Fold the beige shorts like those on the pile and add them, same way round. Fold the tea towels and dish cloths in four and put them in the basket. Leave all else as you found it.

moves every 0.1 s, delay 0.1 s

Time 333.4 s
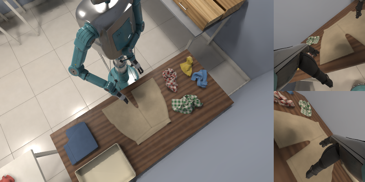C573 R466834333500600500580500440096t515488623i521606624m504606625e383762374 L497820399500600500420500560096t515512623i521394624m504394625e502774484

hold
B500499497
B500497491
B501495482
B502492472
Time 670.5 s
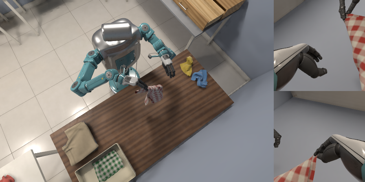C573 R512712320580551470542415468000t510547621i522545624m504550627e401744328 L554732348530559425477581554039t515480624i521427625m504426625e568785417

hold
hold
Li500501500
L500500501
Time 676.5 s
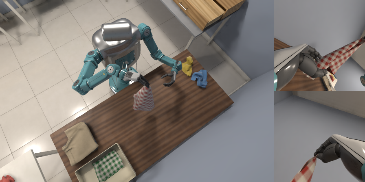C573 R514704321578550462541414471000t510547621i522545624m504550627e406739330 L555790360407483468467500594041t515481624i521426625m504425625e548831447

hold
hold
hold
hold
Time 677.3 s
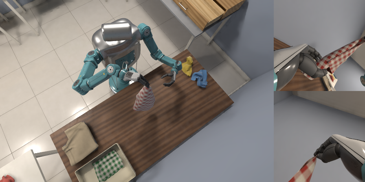C573 R514704321578550462541414471000t510547621i522545624m504550627e406739330 L555790360407483468467500594041t515481624i521426625m504425625e548831447

hold
hold
hold
hold
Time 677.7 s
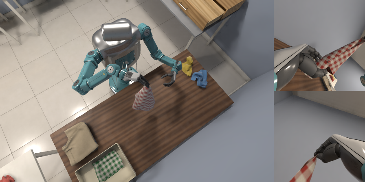C573 R514704321578550462541414471000t510547621i522545624m504550627e406739330 L555790360407483468467500594041t515481624i521426625m504425625e548831447

hold
hold
hold
hold
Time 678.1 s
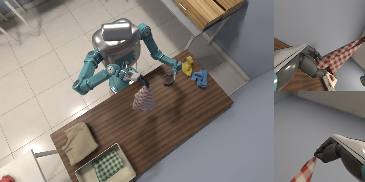C573 R514704321578550462541414471000t510547621i522545624m504550627e406739330 L555790360407483468467500594041t515481624i521426625m504425625e548831447

hold
hold
hold
hold
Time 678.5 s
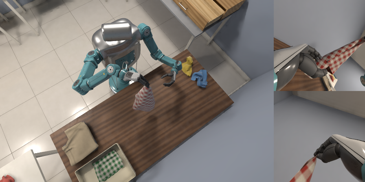C573 R514704321578550462541414471000t510547621i522545624m504550627e406739330 L555790360407483468467500594041t515481624i521426625m504425625e548831447

hold
hold
hold
hold
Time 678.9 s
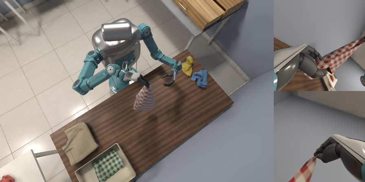C573 R514704321578550462541414471000t510547621i522545624m504550627e406739330 L555790360407483468467500594041t515481624i521426625m504425625e548831447

hold
hold
hold
hold
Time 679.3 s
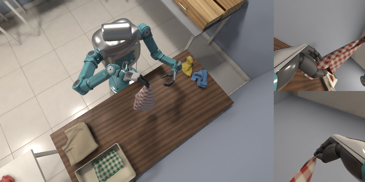C573 R514704321578550462541414471000t510547621i522545624m504550627e406739330 L555790360407483468467500594041t515481624i521426625m504425625e548831447

hold
hold
hold
hold
